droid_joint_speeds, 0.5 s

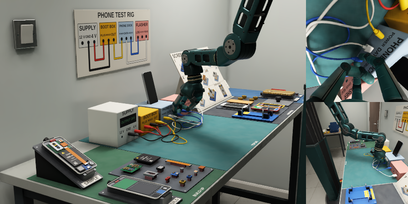R joints 20 17 68 -4 -94 -26, 497 -126 38, 49 6 -87, 86 9 50, 20, tips 0 29 106, 12 7 154, -10 6 154. Torso joints 819. Base. Camera -381 1265 454, 57 -79 -22, -81 -59 -1

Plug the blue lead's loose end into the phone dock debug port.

[0.01, -0.05, 0.04, 0.06, 0.17, 0.01, 0.97, 0.000, 0.000, 0.000, 0.000, 0.000, 0.000, 0.000, 0.000, 0.000, 0.000, 0.000, 0.000, 0.000]
